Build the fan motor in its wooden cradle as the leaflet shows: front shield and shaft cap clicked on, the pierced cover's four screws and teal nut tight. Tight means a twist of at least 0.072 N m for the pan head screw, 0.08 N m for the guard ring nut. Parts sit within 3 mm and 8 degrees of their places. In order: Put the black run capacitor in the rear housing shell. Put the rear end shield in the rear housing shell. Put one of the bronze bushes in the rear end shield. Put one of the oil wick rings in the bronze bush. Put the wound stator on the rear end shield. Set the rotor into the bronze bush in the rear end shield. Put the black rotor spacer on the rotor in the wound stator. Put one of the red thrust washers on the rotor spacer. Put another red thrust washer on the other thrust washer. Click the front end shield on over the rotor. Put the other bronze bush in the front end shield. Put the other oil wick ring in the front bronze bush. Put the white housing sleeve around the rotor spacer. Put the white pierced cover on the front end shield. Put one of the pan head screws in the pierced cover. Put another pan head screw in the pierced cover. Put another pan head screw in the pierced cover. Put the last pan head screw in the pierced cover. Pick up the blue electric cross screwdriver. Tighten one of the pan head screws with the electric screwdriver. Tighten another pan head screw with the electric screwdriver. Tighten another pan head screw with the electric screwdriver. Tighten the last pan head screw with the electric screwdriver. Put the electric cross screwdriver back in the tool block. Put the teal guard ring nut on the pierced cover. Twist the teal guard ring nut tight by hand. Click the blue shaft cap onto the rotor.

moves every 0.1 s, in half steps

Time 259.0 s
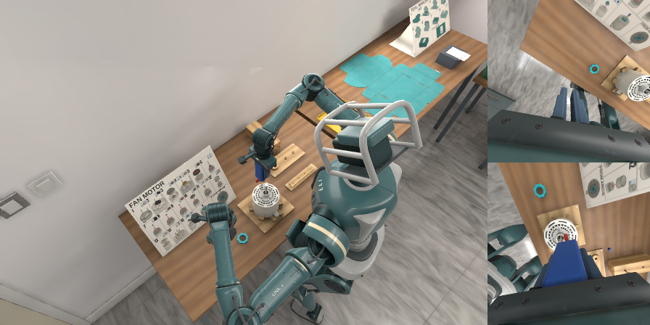C555 R504781431500600501435499576042e552721489 L470774358500600500548500588009e486734285

R500510500
hold
R500508500
hold
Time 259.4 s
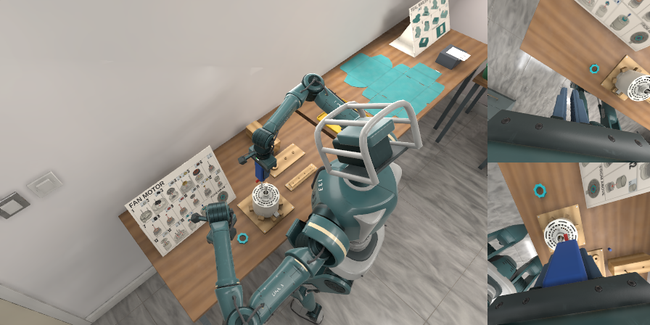C555 R504781431500600501435499576042e552721489 L470774358500600500548500588009e486734285

R500508500
hold
hold
R500510500
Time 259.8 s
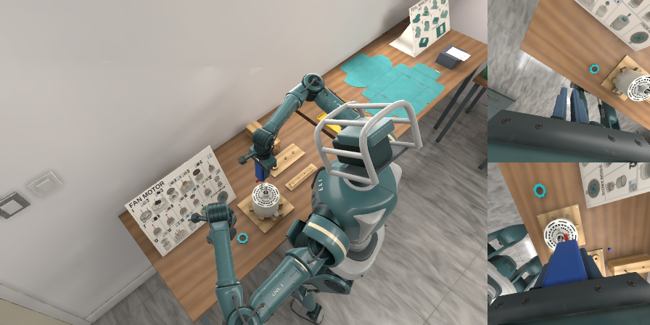C555 R504781431500600501435499576042e552721489 L470774358500600500548500588009e486734285

hold
R500508500
hold
hold
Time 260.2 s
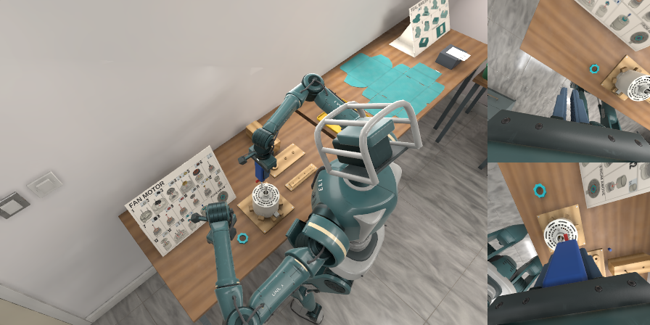C555 R504781431500600501435499576042e552721489 L470774358500600500548500588009e486734285

R500508500
hold
R500510500
hold
